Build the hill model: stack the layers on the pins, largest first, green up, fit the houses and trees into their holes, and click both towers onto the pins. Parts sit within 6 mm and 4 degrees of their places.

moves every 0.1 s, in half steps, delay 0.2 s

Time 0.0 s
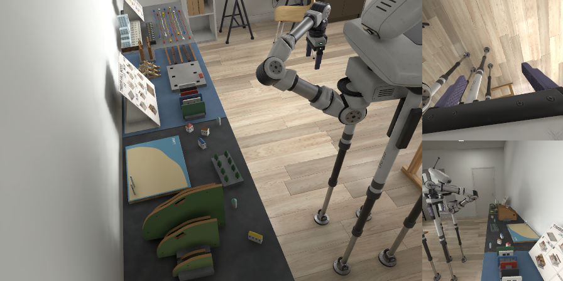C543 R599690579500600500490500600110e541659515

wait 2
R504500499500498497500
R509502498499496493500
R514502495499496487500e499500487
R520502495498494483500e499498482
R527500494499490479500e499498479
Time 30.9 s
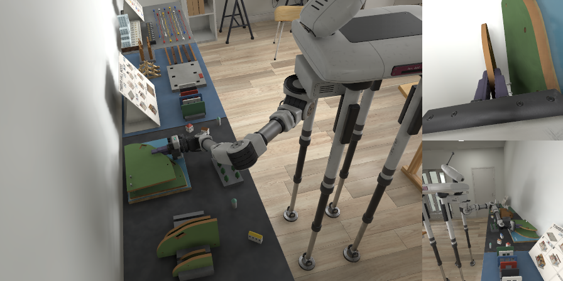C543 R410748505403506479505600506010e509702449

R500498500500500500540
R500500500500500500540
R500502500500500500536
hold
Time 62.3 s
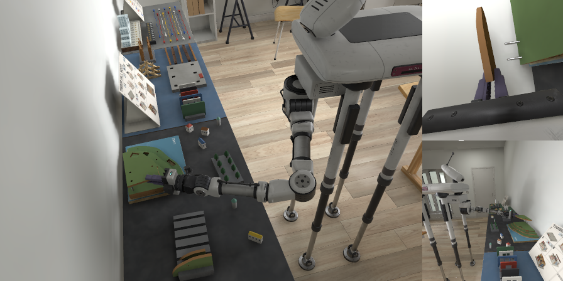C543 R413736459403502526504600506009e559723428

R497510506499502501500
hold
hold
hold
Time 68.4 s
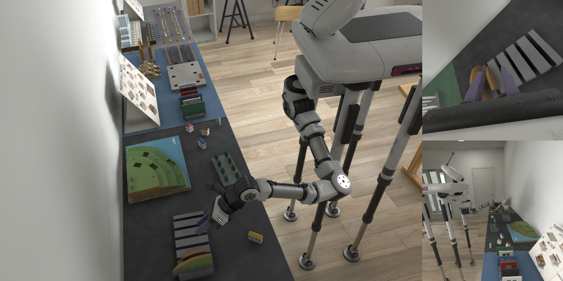C543 R468736398428568484509532594034e591731432

R545496448526476481500e492460488
R542500451525478483500
R536504456523480484500
R517518468519484488500
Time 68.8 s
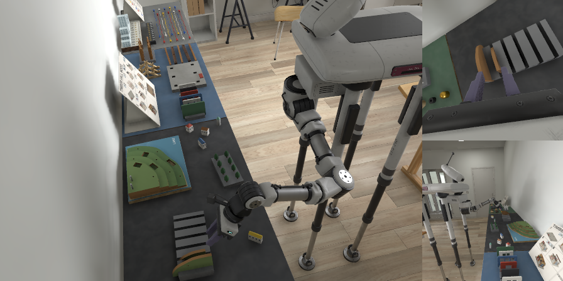C543 R477736387440579488495512599034e590722429

R499528479512490492500
R491526490
hold
hold
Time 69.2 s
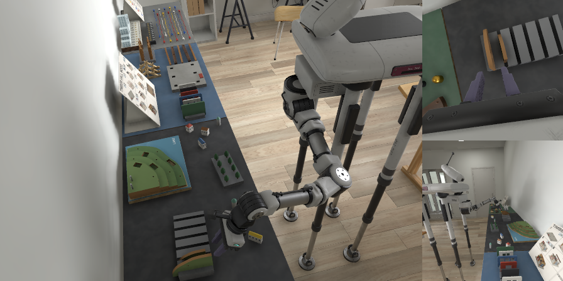C543 R481739380449585493485499599034e586718427

hold
R490520498
R480540496499500499500
R473550495e482514501
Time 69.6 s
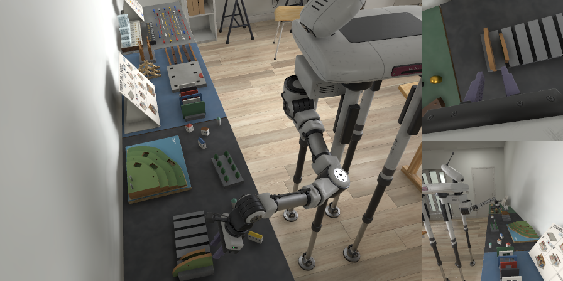C543 R481740380449586493485499599034e585719427

R475542496
R485524498
R494510500499500501500
hold
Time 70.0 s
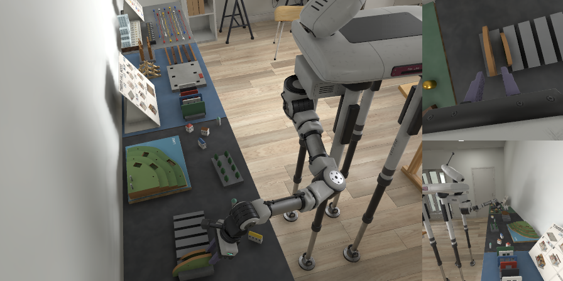C543 R476748379450586492485500599034e582721427

R501500499500500500466
R500500500
hold
hold
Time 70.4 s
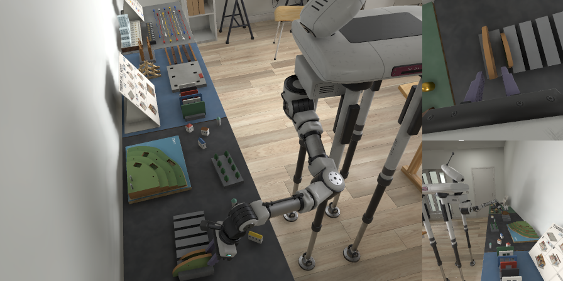C543 R476749379449586492485500599034e581722427

hold
hold
hold
hold
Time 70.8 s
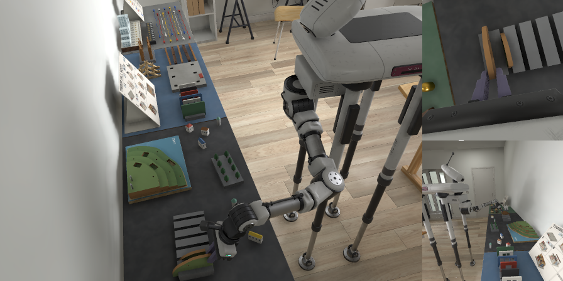C543 R475749379449586492485500599010e581722427

R500494500
R500468500
R499434501
R496404504497502503500e493452490
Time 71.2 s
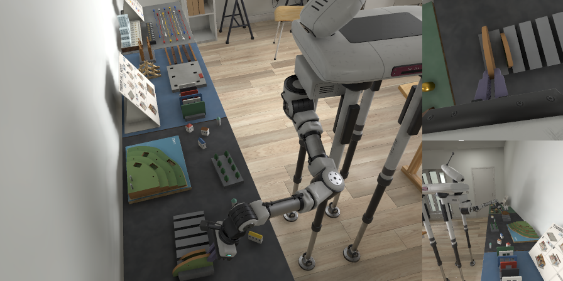C543 R476749379449586492485500599009e581722427

R488396511494506505500e493446490
R474406524485512511500e500462494
R460428542478518515500
R453452552472522517500
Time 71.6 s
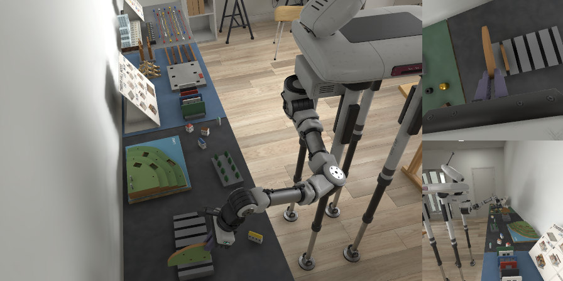C543 R474730380447584491487503599009e580714426

R451468553472522520500
R450482552472522520500
R451488553472522520500e504526504
R450494555472524520500
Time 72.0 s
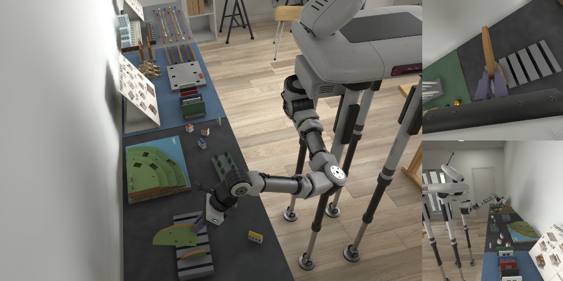C543 R465721390436575484500521598009e581714426

R452500555472524520500
R451504556472522520500
R451506556472522520500
R451508556472522517500e493536510
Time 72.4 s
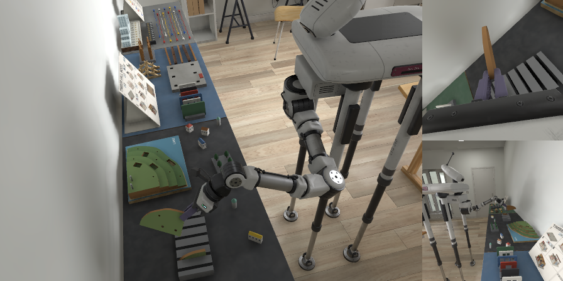C543 R455720401424562482511540591009e581720427

R452510555472524517500e493534510
R454512556472524520500e491536511
R452514557472522520500
R454514559472522520500
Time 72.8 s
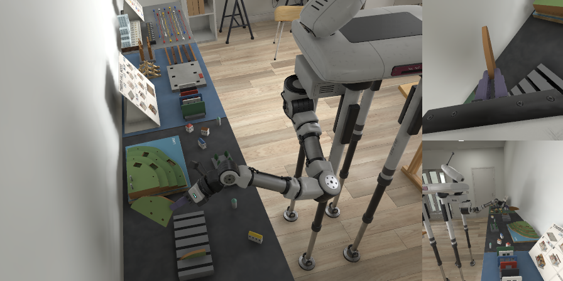C543 R445722413414548484519559579009e579728429

R454514559474522519500
R454518559474522519500
R454518559471522519500
R454520559471524519500
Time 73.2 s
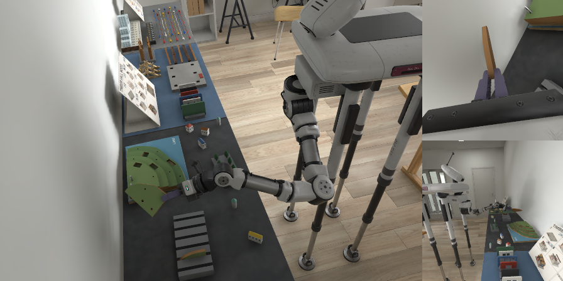C543 R436725424406533490520575563009e577736431

R455518558471524519500
R456520559474522519500
R456520559474522519500
R456520559472522520500
